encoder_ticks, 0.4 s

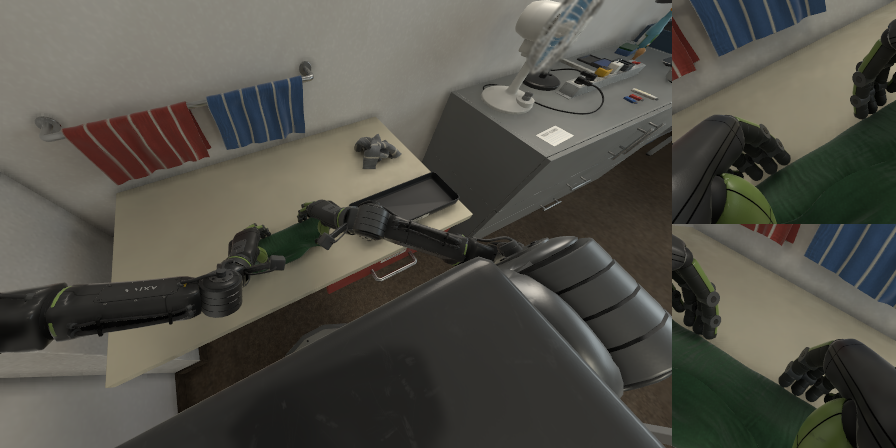R joints 7 42 -37 126 16 -52 48, 411 -108 805, 18 33 -93, 95 20 25, 64, tips 16 9 124, 21 87 125, 4 88 125, -12 88 122, -27 88 110. L joints 74 32 -117 124 -1 -69 120, 408 14 806, 21 -32 -92, -96 10 -26, 59, tips 16 -11 125, 21 -84 125, 4 -84 125, -13 -85 122, -28 -87 110. Torso joints 393. Base. Head -26 57. Camera 83 -31 1348, 49 -23 -84, -44 -90 0
2132,2528,1630,3486,2230,1459,2593,64,16,9,124,21,87,125,4,88,125,-12,88,122,-27,88,110,2888,2409,719,3456,2037,1257,3418,59,16,-11,125,21,-84,125,4,-84,125,-13,-85,122,-28,-87,110,393,0,0,2048,1754,2700

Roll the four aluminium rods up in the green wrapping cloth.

2065,2530,1654,3499,2150,1539,2605,36,15,25,124,21,72,125,4,82,126,-12,75,122,-28,72,109,2856,2400,688,3467,1917,1193,3450,33,15,-23,123,21,-72,124,4,-74,124,-13,-71,122,-28,-72,110,393,0,0,2048,1755,2700
